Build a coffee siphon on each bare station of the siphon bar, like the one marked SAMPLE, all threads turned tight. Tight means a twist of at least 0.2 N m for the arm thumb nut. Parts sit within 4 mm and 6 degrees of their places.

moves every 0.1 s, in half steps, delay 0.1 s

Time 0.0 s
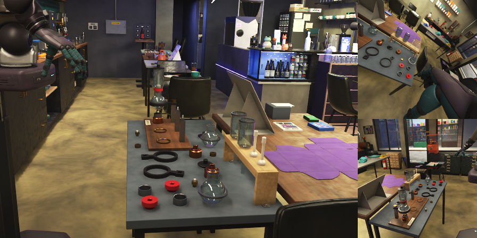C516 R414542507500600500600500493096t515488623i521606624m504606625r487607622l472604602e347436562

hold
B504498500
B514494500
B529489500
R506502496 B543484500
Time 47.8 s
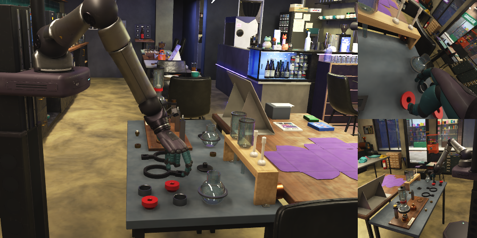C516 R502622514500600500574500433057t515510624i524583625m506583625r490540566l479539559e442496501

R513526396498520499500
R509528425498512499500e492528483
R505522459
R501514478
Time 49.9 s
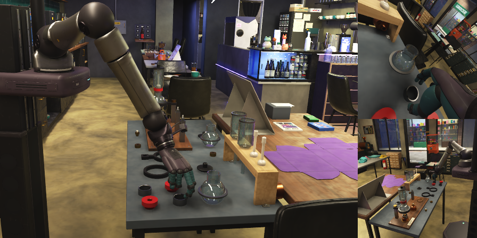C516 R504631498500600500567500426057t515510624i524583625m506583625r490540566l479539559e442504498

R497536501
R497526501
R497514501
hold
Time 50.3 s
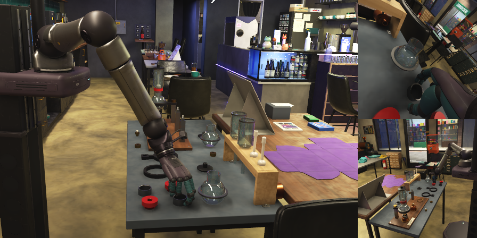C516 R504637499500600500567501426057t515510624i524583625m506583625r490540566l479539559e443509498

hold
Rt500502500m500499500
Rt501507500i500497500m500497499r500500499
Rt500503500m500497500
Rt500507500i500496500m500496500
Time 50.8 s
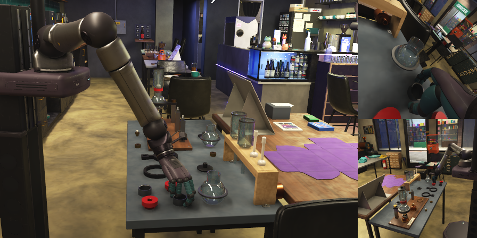C516 R504637499500600500567500426051t515515624i524581625m506580625r490540566l479539559e443509498

Rt500504500i500496500m500496500
Ri500495500m500495500
Rt500502500i500498500m500498500
Rt501511499i499495499m500495499r500500498l500500499
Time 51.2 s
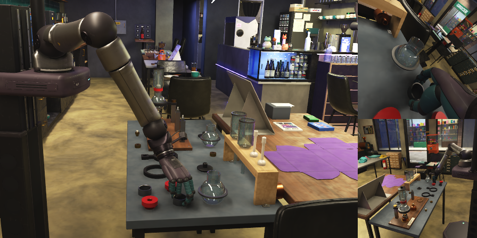C516 R504637499500600500567500426042t515519624i524576625m506576625r490540566l479539559e443509498

Rt501519496i499491498m500491497r500500497l500500497
Rt501520495i499490498m500490497
Rt501516497m500491498r500500497l501500497
Rt501512498i499493499m500493499r500500497
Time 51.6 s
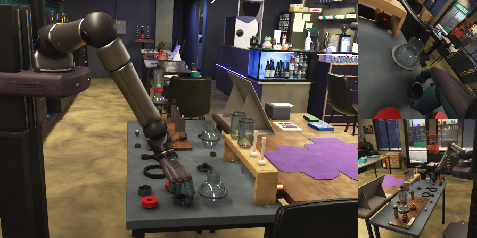C516 R504637499500600500567500426038t515522624i524575625m506575625r491540562l479539556e443509498

Rt501510498i499494499m500494499l501501498
Rt500507499i500496500m500496500r499500497l500500498
Rt500505499i500497500m500497499l500500498
Rt500503500i500498500m500498500r500501498l500501499
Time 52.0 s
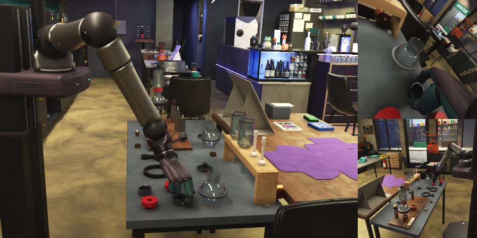C516 R504637499500600500567500426039t515520624i524575625m506575625r490540559l479539553e443509498

Rt500502500r500502500l500501500
Rt500506499i499497499m500497499r500501501l500501501
Rt501512498i499495499m500494498r500501500
Rt501514497i499494499r500501499l500501499
Rt501515497i500493499m500493498r500501498l500501498
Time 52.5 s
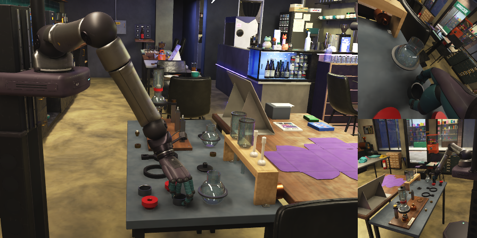C516 R504637499500600500567500426038t515521624i524574625m506574625r490542558l478541553e443509498

Rr499501498
Rt501514497r499501498
Rt501513497l500500499
hold
R500496500t501512498i499494500m499494499
R500486500
R498470504500498500500i499494499
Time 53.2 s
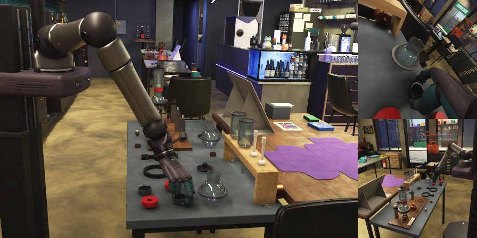C516 R504637499500600500567500426038t515521624i524574626m506574625r490543556l478542551e443509498

R496452518500492500500t501511498i499495499m500495499e487458499
R492438538500484500500t500509499i499496499
R488442573500478500500t500508499m500496499
R484452606500472500500
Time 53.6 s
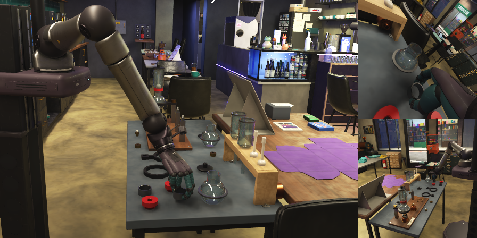C516 R504629502500600500571500430039t515521624i524574625m506574625r490543556l478542551e441501499

R480466631500466500500t500508499e515474522
R480474640500462500500m500497499e517484521
R477480641500460500500i500497500e524494526
R477484641500458500500e527496527
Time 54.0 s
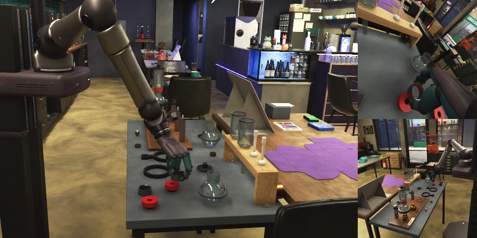C516 R501624523500600500583500444039t515520625i523574625m506574625r490543556l478542551e444497502

R477484641500456500500e533498534
R477486641500454500500t501506499e536500538
R479486642500454500500e539500541
R477486641500452500500t500505499r500500501l501500501e539502546
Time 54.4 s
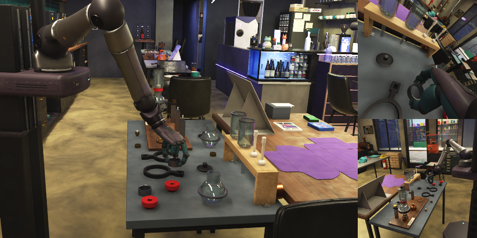C516 R498621546500600500594500467039t515521625i524575626m506575625r490543556l478542551e450497508

R478486639500452500500e541502551
R477486636502452501500t500506499e539500554
R478488635502452501500t500508498e540500557
R479488633502452501500i499496499r500500499e539500561
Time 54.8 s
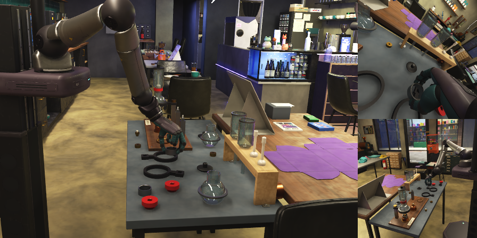C516 R495619569500600499600500494039t515520624i524574626m506575625r490543557l478542552e457497517

R479488633500450500500t500510498i499495499m501495499l500500499e539498565
R479486633500450500500t501512498i499493499m501494499e537496571
R480486631500452500500t501514498i499492499m500492499
R480486631500452500500t501515497m500492498
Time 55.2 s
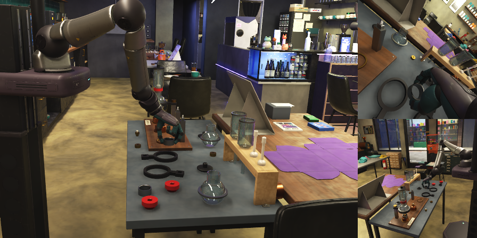C516 R492617591499600499597501522038t515521624i523574626m507574625r490543556l478542551e463496529

R478486635502452501500t501514498i500493499m500493498
R479486637502452501500t501511498i500495499m500495498e527494588
R478486639502452501500t501509499i500496499m500496499
R478486639500452500500t501507499i499497499m500497499
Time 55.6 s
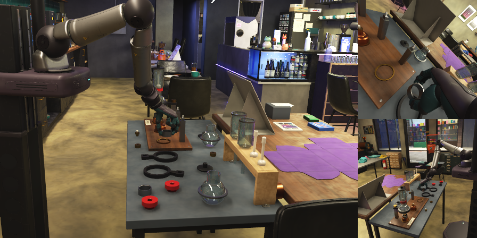C516 R488615614499600499588501548038t515521624i524574626m506574625r490543556l478542551e468495544

R478486639501454498500l500500501
R478484639501456498500t501507499r500500501e507488608
R478486639502458501500t501509499i500496500m500496499e502490610
R478486639502458501500t501510498i500495499m500495499l501500500e494490618
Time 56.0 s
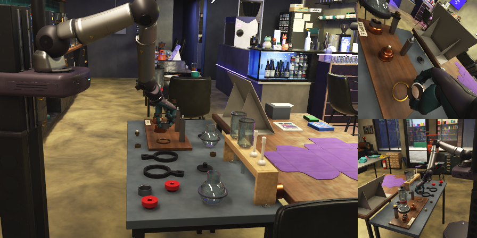C516 R485613637500600499572501570039t515520624i524574625m506574625r490543557l478542552e470493563

R478488639502460501500r500500499e486486621
R476490638503464499500t501509498i499495499e478488626
R478494635500468500500l500500499e469492631
R479498626500472500500t501511499e463498628
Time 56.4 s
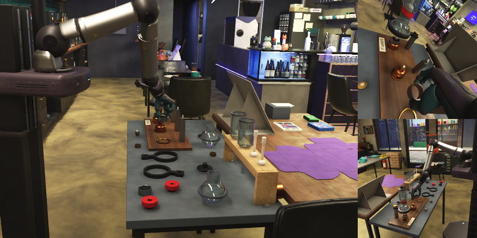C516 R482612660499600499554501584039t515520624i524574625m507574625r490543557l478542552e466490584

R484506602500480500500t501512498i499494499m500494498e468508604
R486514572t501513498e476516575
R491514540t501511498e488518543
R496508520i499495499m500495499r500501499e494512524
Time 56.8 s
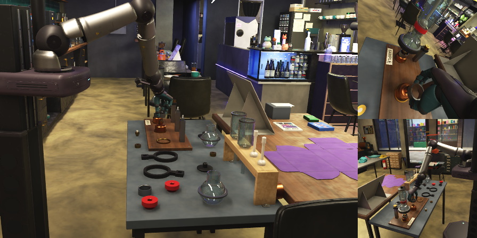C516 R479614677499600499545502589038t515521624i524574625m507574625r490543556l478542551e462492599

Rt500510498e498506510
R497500501m500496499
Rt500509498i500495500
hold
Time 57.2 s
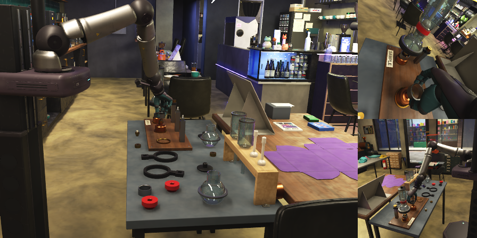C516 R479615679499600499545501589039t515521624i523574625m507574625r490543556l478542551e462493600

Rt501510498m500495499
hold
hold
hold
Rt501509499
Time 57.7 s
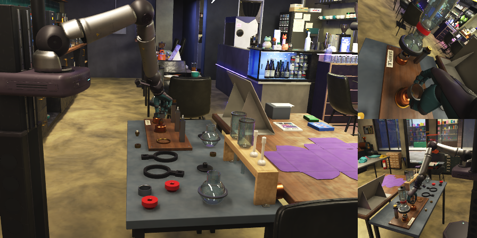C516 R479615679499600499545501589038t515521624i524574626m507574625r490543556l478542551e462493599

R498498495t501508499i499496499m500496499
Rr500500501
R498498495l501500501
hold
hold
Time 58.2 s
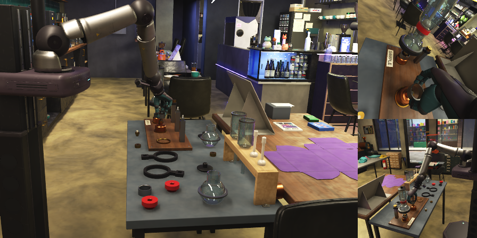C516 R479615678499600499545501589039t515520624i524574625m507574625r490543557l478542552e462493599

R497512497t500510498i500495499m500495499
R497528497r500500499l500500499
R497540497
R498540499
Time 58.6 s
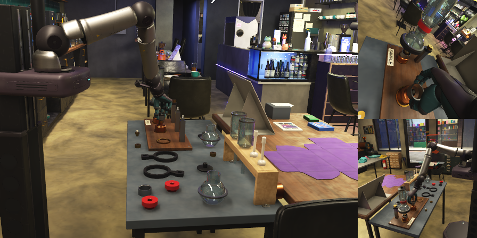C516 R479618678499600499545501589038t515521624i524574625m507574625r490543556l478542551e464496598

R499534497
R499526497
R499520497
R498516499t501508499i499496500m500496499
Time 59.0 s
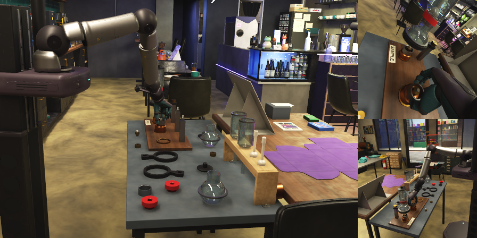C516 R479624678499600499545501589038t515521624i524574625m507574625r490543556l478542551e465502598

Rt500503500i500499500m500499500
Rt500499500i500501500m500501500
Rt500497500i500503500m500503500
Rt500495500i500505500m500505500
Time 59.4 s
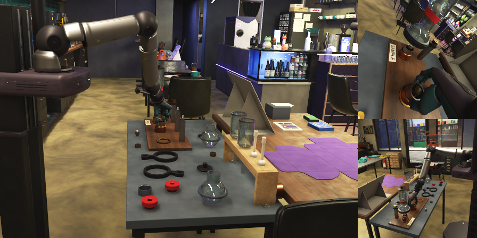C516 R479625678499600499545501589042t515519624i524576625m507576626r490543556l478542551e466504598

Rt500494500i500506500m500506500r500498503l500499504
Ri500504500m500504500r500497504l500499503
Rr500498506l501498506
Rl500499503
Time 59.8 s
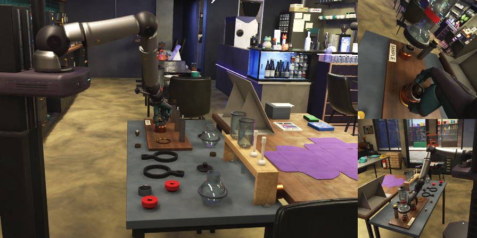C516 R479625678499600499545501589053t515513624i524581625m507581626r490540560l478540555e466504598

Rl500500503
Rr500500502l500500502
Rr500500502
Rr500500502
Rr500500502l501500501
hold
R499490497t500491500i499509500m500509500
R499476497
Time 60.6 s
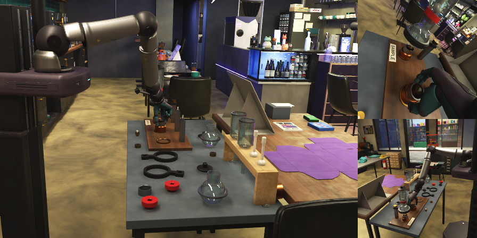C516 R479625678499600499545501589054t515512624i524581626m507582626r490540566l479540559e466503598

R498450499
R496424498501502498500t500497500i500502500
R502416477501508498500
R508432436500518500500
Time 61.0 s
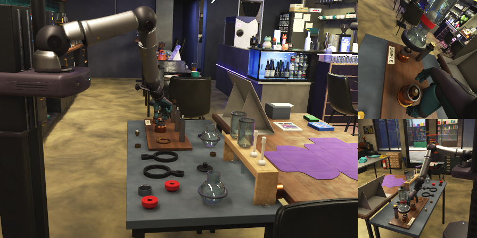C516 R479617678500600499545501589071t515504624i523590626m507590626r490540566l479540559e463493598

R516458398500526500500
R521484374500532500500
R520500365500536500500e534508377
R521508363500538500500e529516379
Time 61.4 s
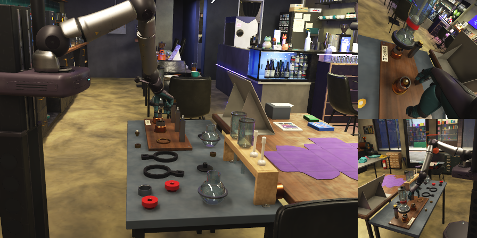C516 R482610663500600499558501581072t515503625i523590626m507590626r490540566l479540559e467489581

R521514363500540500500e523520383
R521516363500542500500e513520390
R519518362500544500500e506520396
R521518363500546500500e501518398
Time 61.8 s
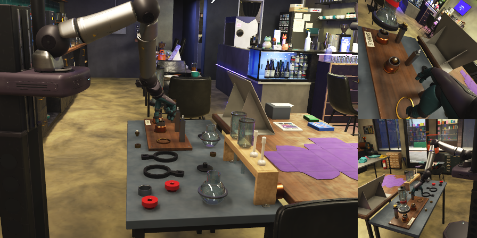C516 R486613640500600500575501566072t515503625i523590626m507590626r490540566l479540559e470492562

R521518363500546500500e496516404
R522518361498546499500e492516405
R522518361498546499500e487516411
R521518363499546497500
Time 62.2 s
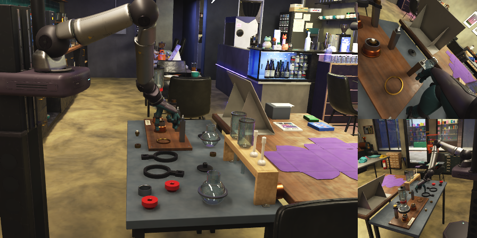C516 R490616617499600500590501544072t515503625i523590626m507590626r490540566l479540559e468495545

R521518363501546498500
R521518363501546498500
R522518361500544500500e471510422
R521520363500542500500e468512423
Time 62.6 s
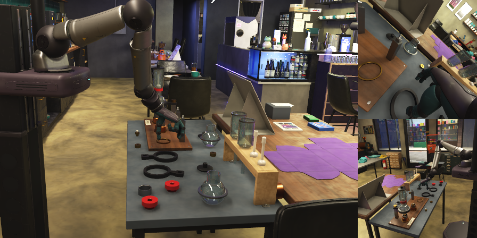C516 R494619594500600500598500518072t515503625i523590626m507590626r490540566l479540559e464497531

R521522363500540500500e466512424
R521522363500538500500e464512427
R521524367498534499500e465514435
R520528371498530499500
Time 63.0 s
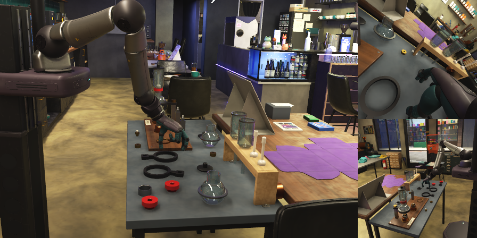C516 R497622572500600500600500495072t515503625i523590626m507590626r490540566l479540559e458499519

R516532389500524500500
R514534414500516500500
R507530444
R504520471
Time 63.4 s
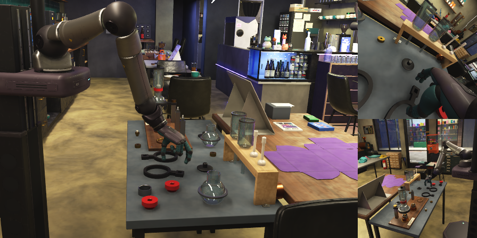C516 R500628554500600500598500482072t515503625i523590626m507590626r490540566l479540559e454502512

hold
R499502497
R498500499
hold
hold
